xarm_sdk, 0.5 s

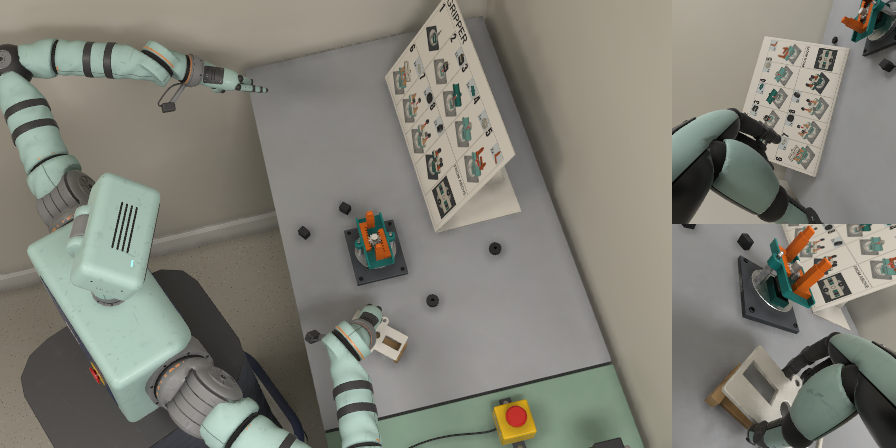R 402 -227 48, 0 0 -100, 91 42 0, 34, tips 13 8 105, 13 72 106, 6 37 55. L 478 301 223, 45 8 -89, -64 73 -26, 61, tips 13 11 103, 13 -89 104, 5 -37 63. Base. Camera 74 -784 1838, 21 40 -89, 81 -59 -7
right.set_servo_cartesian([401.6, -227.0, 48.3, 179.8, -0.1, 115.1])
right.set_gripper_position(354)
right.move_thumb(12.9, 8.2, 104.8)
right.move_index(13.1, 71.5, 105.6)
right.move_middle(5.7, 37.2, 55.0)
left.set_servo_cartesian([477.7, 301.1, 223.2, -163.9, 22.2, -132.7])
left.set_gripper_position(641)
left.move_thumb(12.8, 10.6, 103.2)
left.move_index(13.0, -88.8, 103.9)
left.move_middle(4.7, -36.8, 63.0)
base.move(0.0, 0.0, 0.0)

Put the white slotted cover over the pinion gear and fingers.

right.set_servo_cartesian([411.3, -216.3, 89.0, 180.6, 0.5, 108.8])
right.set_gripper_position(200)
right.move_thumb(13.8, 22.3, 103.7)
right.move_index(14.0, 58.1, 104.6)
right.move_middle(5.7, 38.2, 52.2)
left.set_servo_cartesian([477.5, 301.1, 223.3, -163.9, 22.2, -132.6])
left.set_gripper_position(639)
left.move_thumb(12.7, 10.2, 103.3)
left.move_index(12.9, -89.0, 104.2)
left.move_middle(4.7, -36.7, 62.9)
base.move(0.1, 0.1, 0.0)
